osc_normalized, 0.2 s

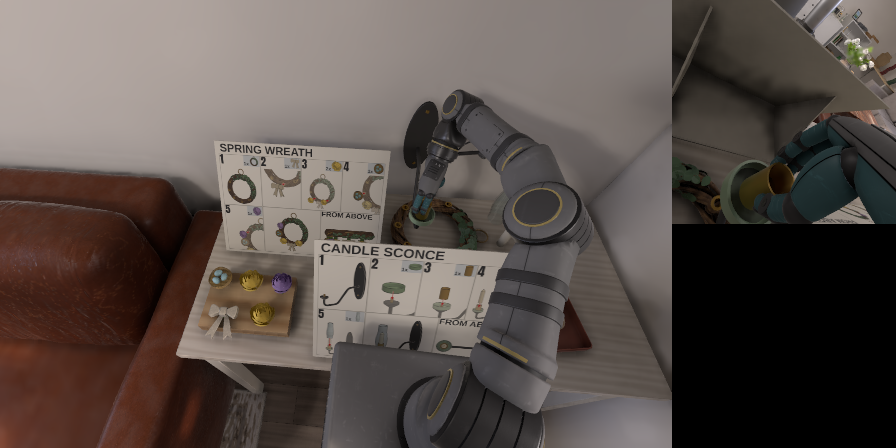R 493 18 196, -1 -2 -100, -88 48 0, 23, tips 14 19 104, 18 55 105, 4 55 105. Base. Camera 12 167 776, 57 7 -82, 12 -99 0

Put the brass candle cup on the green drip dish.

[0.000, 0.000, 0.000, 0.000, 0.000, 0.000, 0.79, 0.000, 0.000, 0.000, 0.000, 0.000, 0.000, -0.001, 0.008, 0.009, 0.000, 0.000, 0.000]
